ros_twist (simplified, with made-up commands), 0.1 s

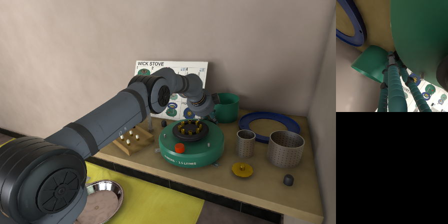R 915 -39 39, 62 -10 -78, -76 13 -63, 30. Base. Camera 118 -268 523, 77 44 -46, 45 -89 -11

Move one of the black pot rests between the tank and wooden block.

twist: {linear: {x: -0.031, y: 0.049, z: 0.128}, angular: {x: -0.48, y: 0.09, z: 0.52}}
gripper: {position: 0.022}
cmd_vel: {linear: {x: 0.000, y: 0.000}, angular: {z: 0.00}}
